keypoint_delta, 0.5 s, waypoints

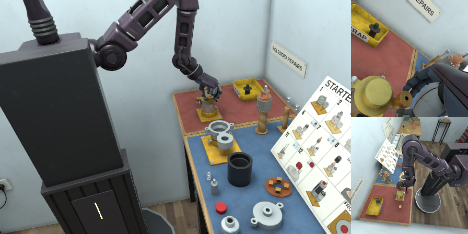R 81 531 905, 0 100 0, 100 0 -9, 25, tips 13 20 104, 20 58 105, 5 58 105, -8 35 50, -18 34 46. Base. Camera 645, -6 56 83, 99 11 0

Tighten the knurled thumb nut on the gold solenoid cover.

R500500501507500499495500500t500504500i500501500m500495500r500499505l500499505 B500500501
